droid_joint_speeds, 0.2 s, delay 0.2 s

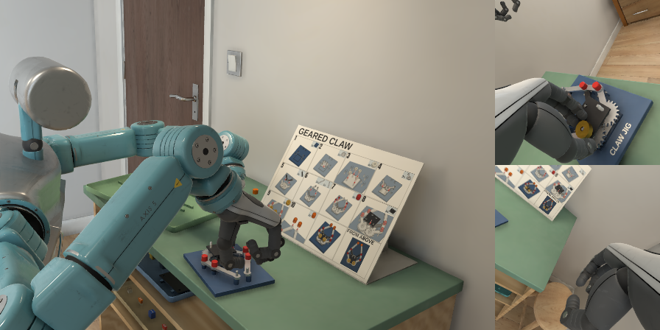R joints 139 83 -81 113 95 -90 23, 490 -392 208, 0 0 -100, 99 15 0, 8, tips 18 30 107, 18 63 108, 6 43 74. L joints 113 22 -86 79 118 -69 -46, 570 13 57, 0 1 -100, 17 99 1, 29, tips 15 -24 124, 24 -69 126, 6 -69 125. Torso joints 110. Base. Camera 272 -1008 574, 30 90 -30, 95 -30 5

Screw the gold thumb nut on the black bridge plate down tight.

[-0.01, 0.00, -0.01, 0.00, -0.01, 0.01, 0.00, 0.92, 0.000, 0.000, 0.000, 0.000, 0.000, 0.000, 0.000, 0.000, 0.000, 0.54, 0.04, -0.61, 0.66, -1.20, 0.46, 2.62, 0.69, 0.000, 0.000, 0.000, 0.000, 0.000, 0.000, 0.000, 0.000, 0.000, 0.003, 0.000, 0.000, 0.00]
